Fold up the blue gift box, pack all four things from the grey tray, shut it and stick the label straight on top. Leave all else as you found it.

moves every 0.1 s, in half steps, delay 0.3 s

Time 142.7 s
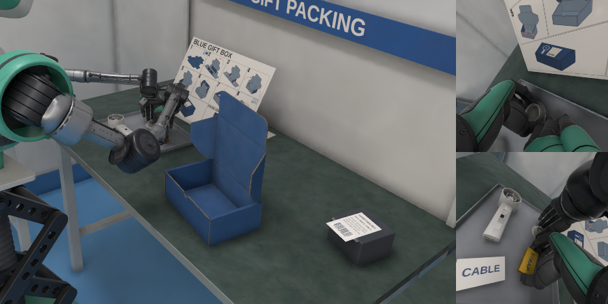C529 R460697627500600500460500592054t515512624i521582625m504582626r488576622l472577609e455656524 L452697651500600500508500400039t514484624i521433626m504428624r488436621l472433609e369639611

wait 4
R499500503
hold
hold
hold
R500476500 L500458500
R500450500 L500414500
R500436500 L498390501t501487498i500510498m500504500r500502500l500503500
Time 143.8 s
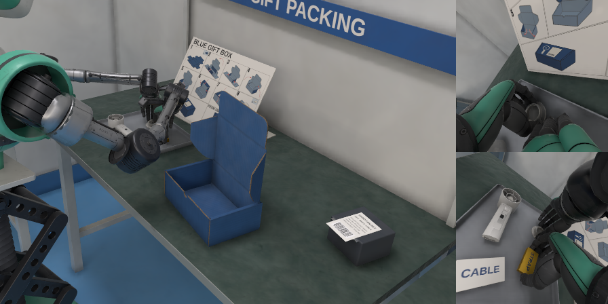C529 R460697627500600500460500592054t515512624i521581625m504582626r488576622l472577609e455656525 L452697651500600500508500400038t514483624i521432626m504428624r488436621l472433609e369639611

R499440498500502500500 L491396499500502500500r500504499l500504500
R501440497 L484412497500516500500m500504500r500505498
R501442496500504500500 L475432495500530500500t500489498i500507499m500505500r501506498l501504500e452490547
R499442492500506500500 L463452495500536500500m500505499
R500444485500508500500 L453462492498538501500t499487497i499507498m500505499l500503500
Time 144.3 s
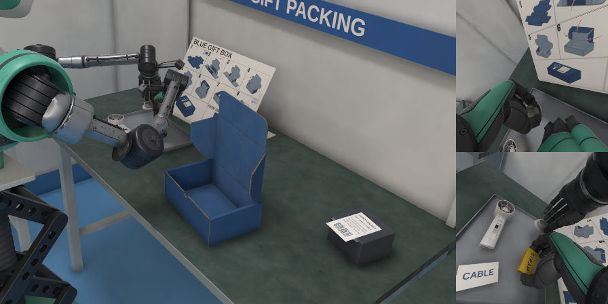C529 R460685627500600500460500592054t515512624i521582625m504582626r488576622l472577609e457653525 L451675651500600500506500400022t516473623i521444624m504429625r487434622l472437609e367634616

R502446480500512500500 L446472490498538501500t500492498i499506498m500505499r500501500l500504500
R502450474500514500500 L442480489501538502500i499505499l500504500
R502464472498512501500 L451488491501530502500t500505503i501499502m500502501r499502501l500504500
R501484483 L475496495t500504503i501499502m500502502l500505500
Lt500502502m500502501r500504501
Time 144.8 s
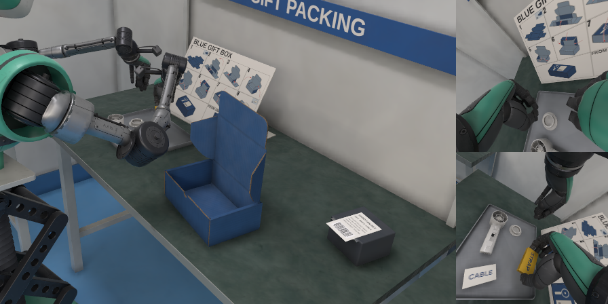C529 R460670623500600501468499595054t515512624i521582625m504582626r488576622l472577609e460650523 L440664649500600501473501404004t515462621i520451623m504436624r488439621l472442609e351634627

L502500499498500501500t500498501m500504500r500505500
L500500500t500496500m500505500r500505500
Lt500496500r500506500
Lt500499500i500497500m500501500r500499500l500497500
R501494489 L500504500500510500500t500507500i500485501m500494500r500491500l500490500
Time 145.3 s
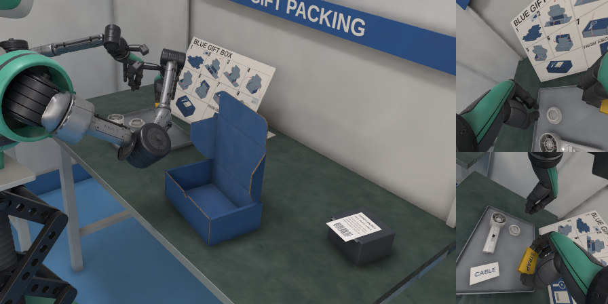C529 R461667620500600500472500596054t515512624i521582625m504582626r488576622l472577609e462650521 L435663648499600500463500407005t515465624i521450625m504440625r487444622l472447609e342636630

R502488474 L502512499500526500500t500513500i500482500m500488500r500488500l500485500
R503484463t499516498 L500518500500534500500t500517500i500480500m500484500r501486500l500481500
R502484461 L499518498500536500500t500518500i500482499m500483500r501485500l498482500
R504486461500504500500 L500518500499536498500t500519500i500482500m500483500r500482500l499480500
R502490460500508500500 L500520500499536498500t500519500i500482500m500482500r500479500l500482499
